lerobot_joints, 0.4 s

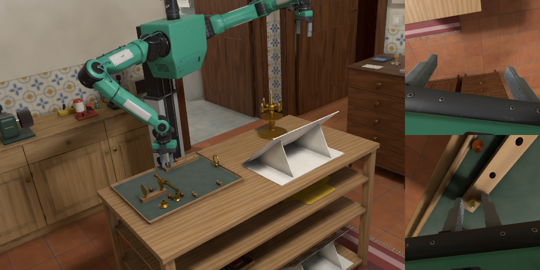R joints 67 88 -121 118 -124 45 -70, 293 -484 34, 1 0 -100, 91 41 1, 30. L joints 107 57 -91 85 -82 104 -101, 623 418 484, 0 0 -100, -77 64 1, 110. Torso joints 754. Base. Camera 1444 -1738 902, -54 74 -40, 83 55 -10
{"right_j1.pos": 67.1, "right_j2.pos": 88.0, "right_j3.pos": -120.7, "right_j4.pos": 117.9, "right_j5.pos": -123.8, "right_j6.pos": 44.7, "right_j7.pos": -69.5, "right_grip.pos": 27, "left_j1.pos": 106.9, "left_j2.pos": 56.7, "left_j3.pos": -91.1, "left_j4.pos": 84.6, "left_j5.pos": -81.9, "left_j6.pos": 104.0, "left_j7.pos": -101.2, "left_grip.pos": 100, "t1.pos": 754.0, "forward.pos": 0.0, "left.pos": 0.0, "turn_left.pos": 0.0}

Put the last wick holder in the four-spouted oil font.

{"right_j1.pos": 67.1, "right_j2.pos": 88.1, "right_j3.pos": -120.7, "right_j4.pos": 117.9, "right_j5.pos": -123.6, "right_j6.pos": 44.7, "right_j7.pos": -69.3, "right_grip.pos": 0, "left_j1.pos": 106.9, "left_j2.pos": 56.7, "left_j3.pos": -91.1, "left_j4.pos": 84.6, "left_j5.pos": -81.9, "left_j6.pos": 104.0, "left_j7.pos": -101.2, "left_grip.pos": 100, "t1.pos": 754.0, "forward.pos": 0.1, "left.pos": 0.1, "turn_left.pos": 0.0}
